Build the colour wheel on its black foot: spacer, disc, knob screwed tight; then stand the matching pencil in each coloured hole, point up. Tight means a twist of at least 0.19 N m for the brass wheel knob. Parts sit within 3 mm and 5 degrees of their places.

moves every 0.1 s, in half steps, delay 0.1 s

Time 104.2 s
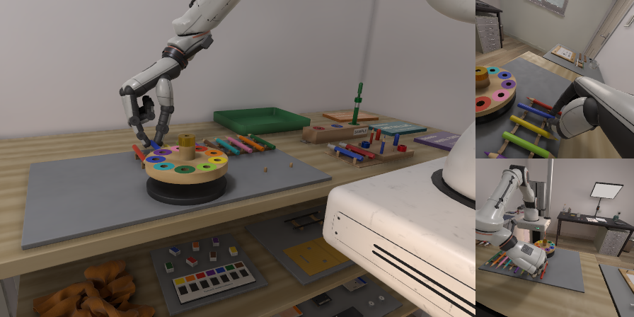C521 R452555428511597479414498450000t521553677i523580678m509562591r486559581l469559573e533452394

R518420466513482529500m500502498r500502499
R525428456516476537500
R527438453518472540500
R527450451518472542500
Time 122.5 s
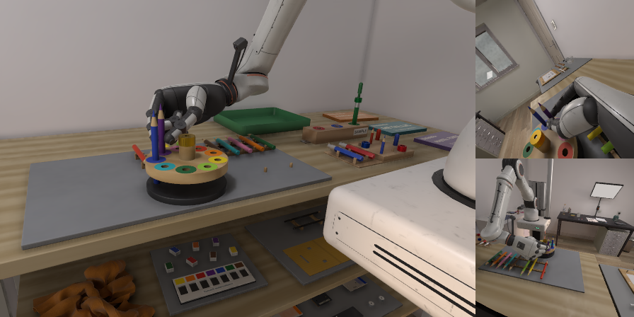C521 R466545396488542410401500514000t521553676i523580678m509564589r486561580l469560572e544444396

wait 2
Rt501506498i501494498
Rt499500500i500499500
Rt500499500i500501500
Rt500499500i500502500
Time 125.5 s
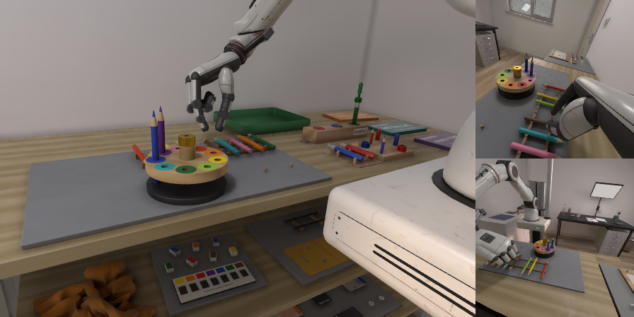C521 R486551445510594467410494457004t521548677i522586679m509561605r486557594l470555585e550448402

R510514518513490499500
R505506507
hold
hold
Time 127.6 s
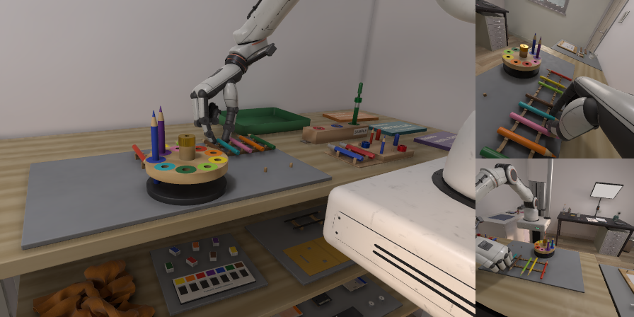C521 R489561451513597477413500451004t521549677i522586679m509561605r486557594l470555585e549452405

Rt500499500
Ri500500499
Rt500503500i501495500
Rt500505500i501494500
Rt500505500
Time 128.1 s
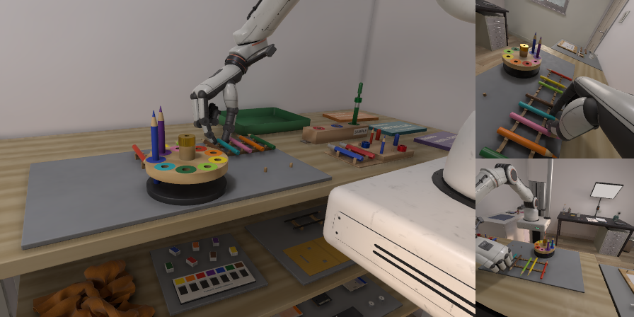C521 R489561451513597477413500451000t521551677i523582679m509562605r486557594l470555585e549452405

Rt500501499
Rt501505498i501494498m500500499r500500499l500500499
Rt501510497i502489496m500500496r500500496l500500496
Rt501513496i502487495m500500495l501501496
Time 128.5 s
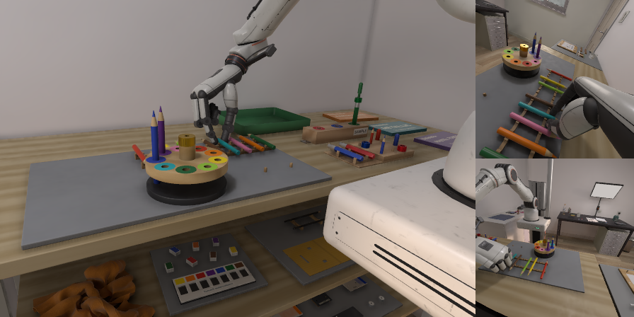C521 R489561451513597477413500451000t522551676i523580678m509562605r486557593l470555584e549452405

Rm500500495r500500496l501501496
Rm500500495r500500496l501501496
Rm500500496r500500496
Ri502488496m500500496r500501496l500501497
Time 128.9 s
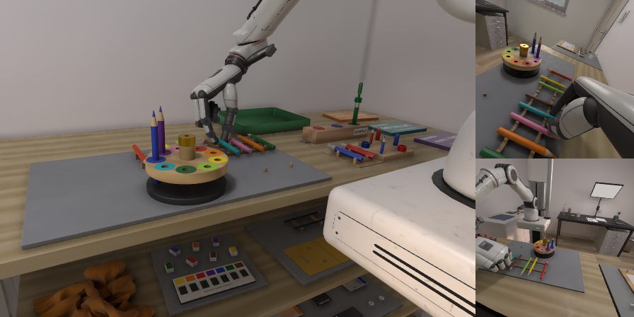C521 R489561451513597477413500451000t521552676i523579678m509562598r486557587l470556578e549452405

Rm500500496r500501496l500501497
R502490499
R501480497m500500496r499501497l500501497
R500458491503498503500
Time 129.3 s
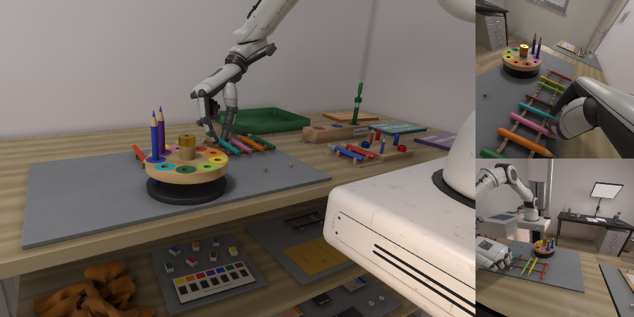C521 R489560451513597477413500451000t521552676i523579678m509562594r486558583l470558575e549451405

R499440483506494508500m500501497r499502498l500501498
R498422466510490518500
R497416449513486525500m500502498r500502498l500501499
R495416434516480532500
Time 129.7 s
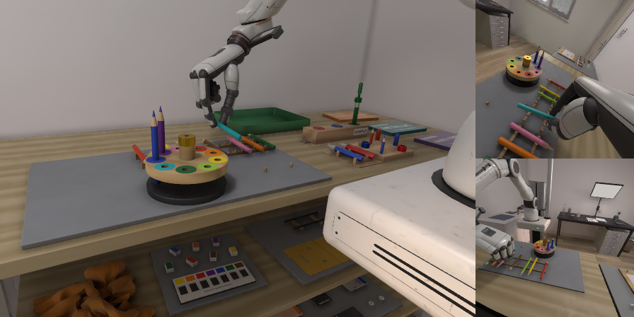C521 R488543444502599486417494444000t521552676i523579678m509564590r486560580l469559572e554436394

R495424424519476538500
R494430415521474543500
R494436411522472545500
R493444409523472547500
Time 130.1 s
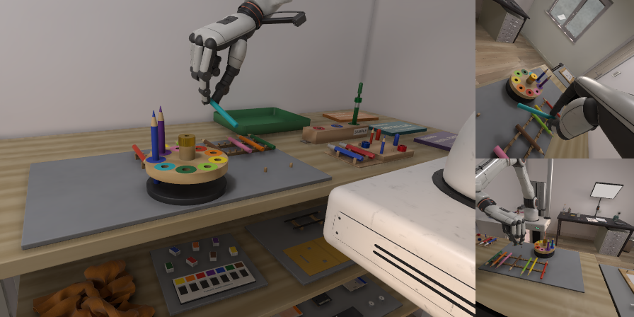C521 R485529430477597499431483430000t521552676i523579678m509565589r486560579l469560572e561423380

R492450407523470549500
R492458407523468549500
R491464410523470547500
R491470410523470549500
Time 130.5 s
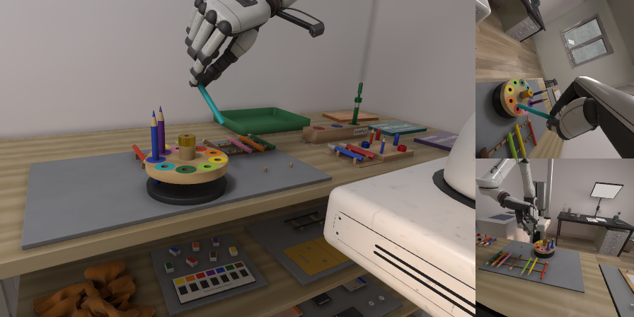C521 R481518411443582509456479413000t521552676i523579678m509565589r486560579l469560572e569413363

R489476411524468550500
R489486411523468549500
R488496413523470549500
R487514421523470547500
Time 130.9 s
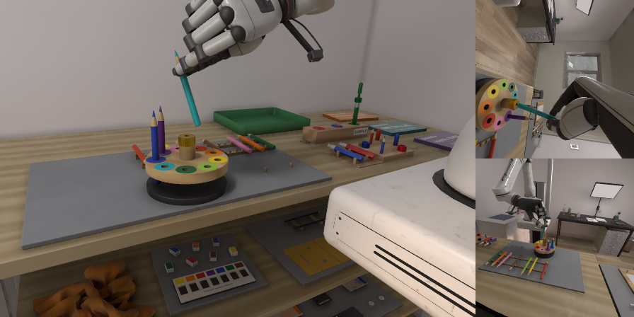C521 R477512389413550506486488402000t521552676i523579678m509565589r486560579l469560572e574410354

R488530429520472541500
R490544448515480530500
R494548467511486519500
R499540483504492509500
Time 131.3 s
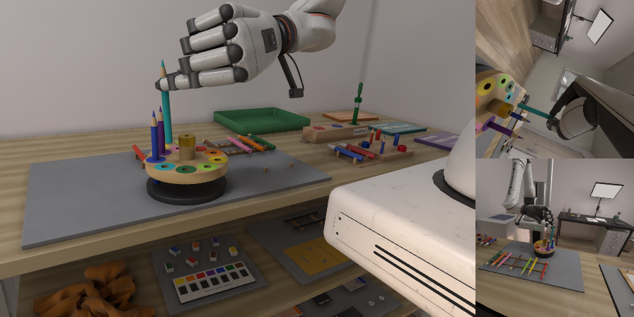C521 R474519376404527497503500400000t521552676i523579678m509565589r486560579l469560572e567413362

R502526495t503512496r499501500
R502514499
R503508501
R502504499
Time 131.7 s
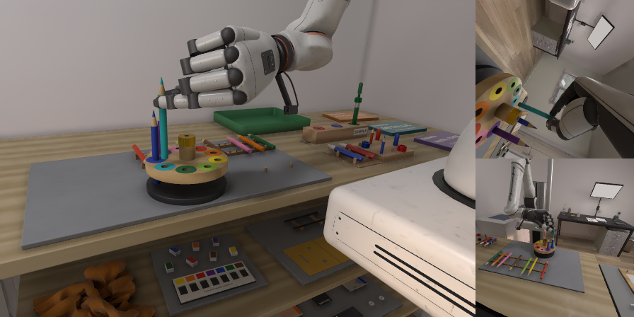C521 R474524376404526496504500400000t522552676i523579678m509565589r485561580l469560572e564414365

hold
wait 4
R503498501
hold
hold
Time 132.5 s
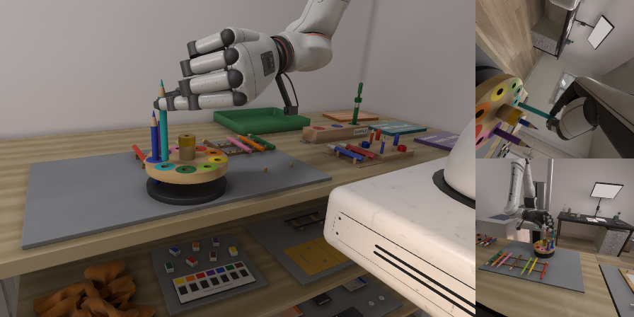C521 R474524376404527496504500400000t522552676i523579678m509565589r485561580l469560572e564415366

hold
R502502499498500501500
R501506502496500502500
R501508502496500500500
R502510499496500500500
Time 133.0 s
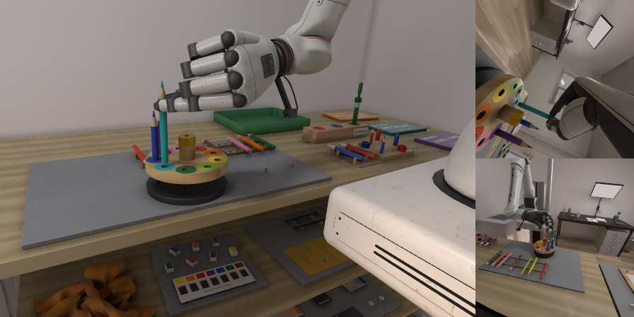C521 R474525376404526496504498400000t522552676i523579678m509565589r485561580l469560572e563415367

R502510499
R501508502
R502508499
R502510499
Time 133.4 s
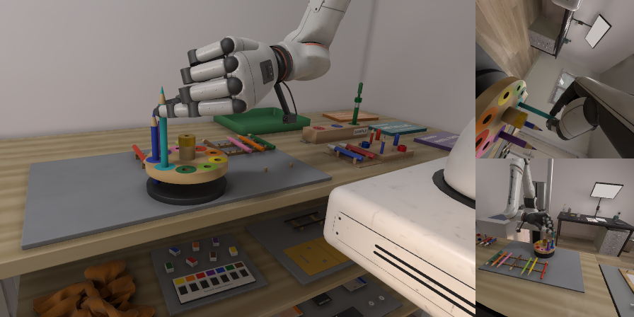C521 R473527376404526495504497400000t522552676i523579678m509565589r485561580l469560572e562417370

R502510499
R502508499
R502508499
R502510499
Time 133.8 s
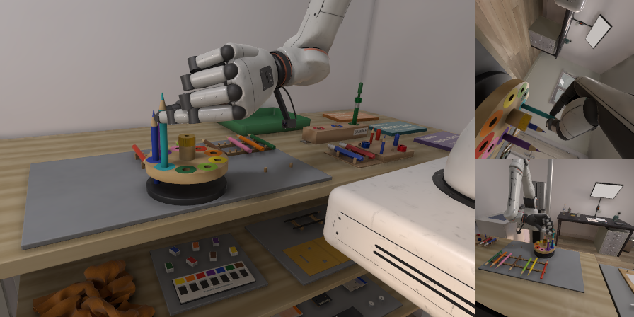C521 R473530376404526495504497400000t522552676i523579678m509565589r485561580l469560572e560418371

R502510499
R502508499
R502508499
R502508499
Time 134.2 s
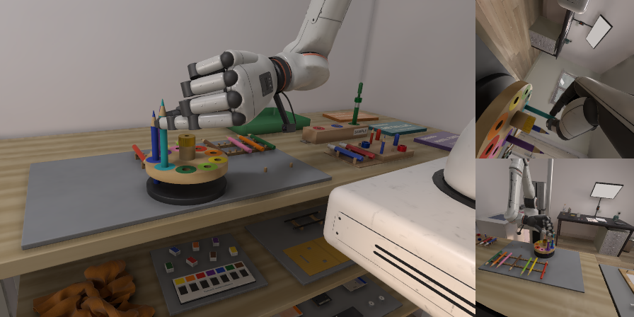C521 R473532376404526495504497400000t522552676i523579678m509565589r485561580l469560572e559419373

R502508499
R502510499
R503510501
R503508501
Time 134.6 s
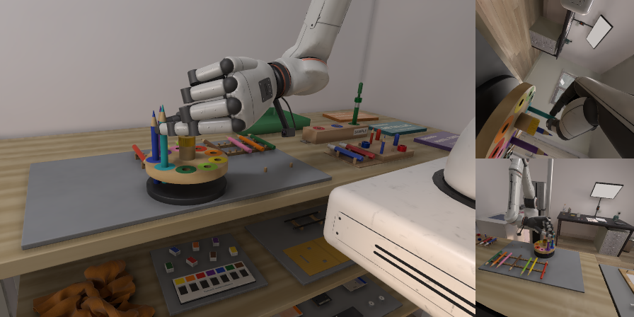C521 R473534376404526495504497400000t522552676i523579678m509565589r485561580l469560572e558420375

R502508499
R501510497
R502508499
R502508499
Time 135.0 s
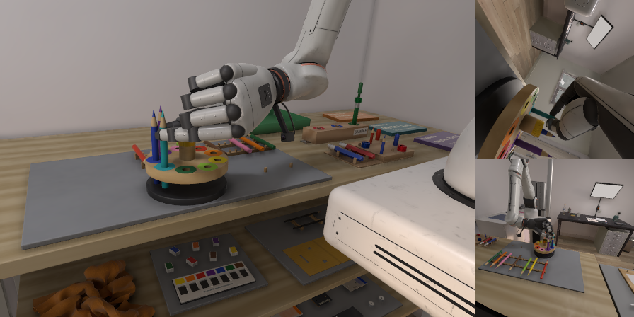C521 R473537376404526495504497400000t522552676i523579678m509565589r485561580l469560572e557422377

R502506499
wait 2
Rt501509497i501491497
Rt500503499i500497499
Rt500499500i500501500
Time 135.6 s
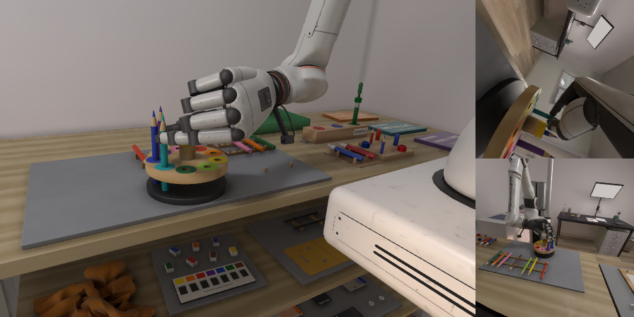C521 R473538376404526495504497400000t522552676i523580678m509565589r485561580l469560572e556423378

Rt500499500
Rt500499500i500502500
Rt501498500i500502500
hold
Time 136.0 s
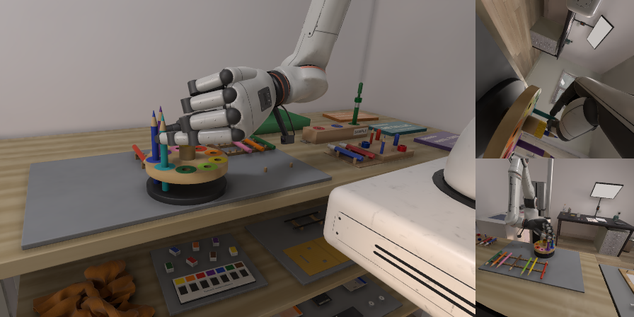C521 R473538376404526495504497400002t521550676i523582678m509565589r485561580l469560572e556423378

Rt500499500i499502500m500500501r500500501l500500501
Ri499502500m500501505r500500504l500499502
Rm500498509r501499506l501497507
Ri500501500m500497511r501497510l500498505
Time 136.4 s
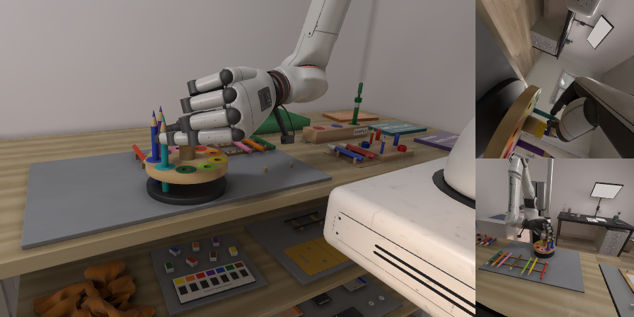C521 R473538376404526495504497400005t522548676i522584678m509565593r485561582l468559574e556423378

R506494499r500497507l501498507
R514486503m500500503r499500503l501499506
R522476510498504495500m499500503r500500503l502498504
R527472521492508486500m499500503r500500503l501500502
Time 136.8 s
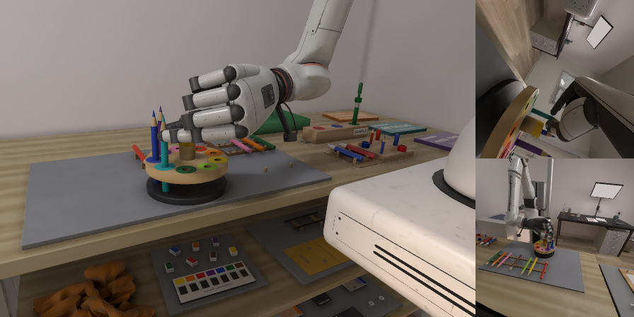C521 R476535377404528496503496400004t522548676i523585678m509562602r486558591l469556583e559420375

R529480542484514474500m500500503l501500501
R526492560479520463500r500499501
R524500575475524454500m500500501r500499501
R522506580473526448500
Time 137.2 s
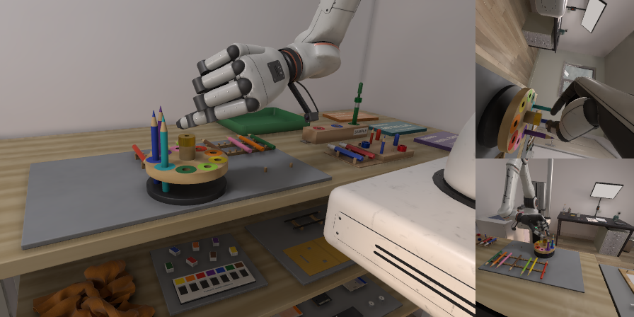C521 R482534387412548502489484402004t522548676i523585678m509562605r486557593l470555584e565417372

R521512583473526448500
R520514585473528448500
R519516583474528450500
R517516584474526450500
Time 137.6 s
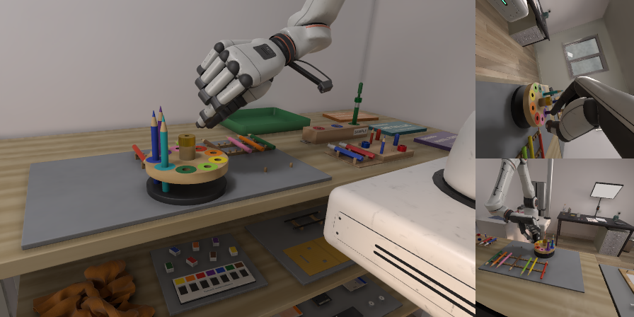C521 R488539408441581502459473413004t522548676i523585678m509562605r486557594l470555584e566418374

R517518584476526450500
R516520581476526450500
R516522581477526451500
R516524581477526453500
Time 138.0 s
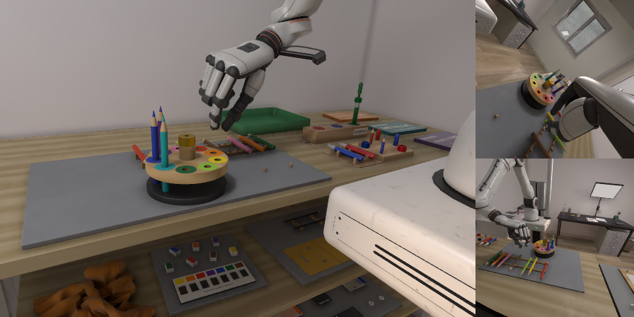C521 R493544423471596493437476427004t522548676i523585678m509562605r486557594l470555584e563423382

R515526579478524455500
R516526576478522455500
R516528572479522457500
R513530564484520463500
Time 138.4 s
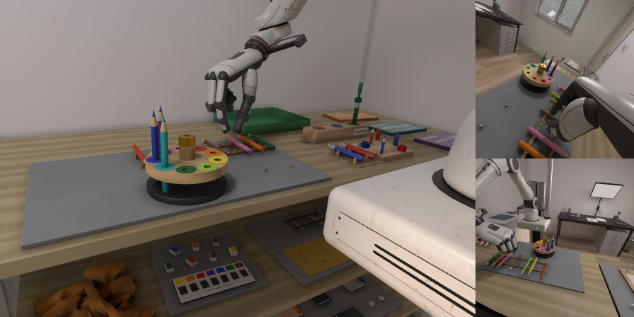C521 R499550442506597475417491445004t522548676i523585678m509562605r486557594l470555584e556440399

R509524546489514474500
R507516525495508483500
R504508509
R501502502502500499500
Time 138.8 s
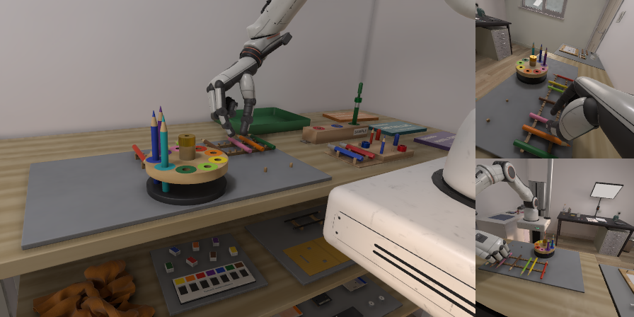C521 R501554448518593468412500452004t522548676i523585678m509562605r486557594l470555584e554449405

hold
hold
R501504497
R502508499
R500516500
